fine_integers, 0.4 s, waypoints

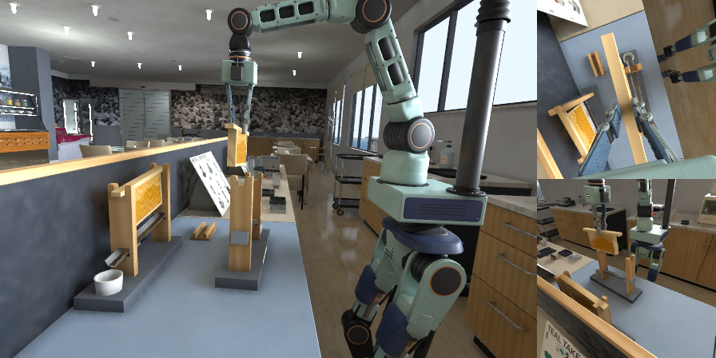R 541 20 410, 1 -7 -100, -100 6 -1, 23. Base. Camera 427 911 408, 2 -99 -17, -100 -3 4
54110,2005,41026,21292,-22514,864,2338,0,0,0

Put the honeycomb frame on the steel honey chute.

50299,5801,41996,21351,-22560,609,1283,-9,3,2
